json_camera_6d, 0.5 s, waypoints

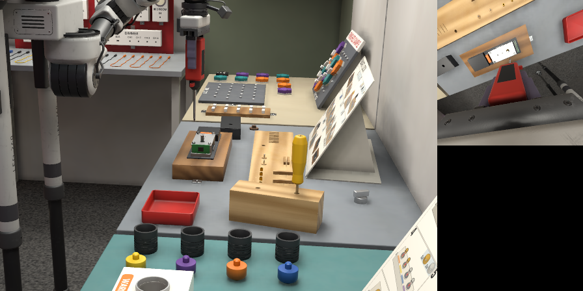R -61 -213 1640, -2 96 28, -25 27 -93, 42. Base. Camera 1405, 2 -96 -28
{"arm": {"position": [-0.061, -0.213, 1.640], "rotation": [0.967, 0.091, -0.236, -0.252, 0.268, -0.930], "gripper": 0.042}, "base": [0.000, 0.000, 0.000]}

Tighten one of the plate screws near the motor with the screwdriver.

{"arm": {"position": [-0.056, -0.200, 1.719], "rotation": [0.949, 0.105, -0.299, -0.316, 0.268, -0.910], "gripper": 0.032}, "base": [0.000, 0.000, 0.000]}
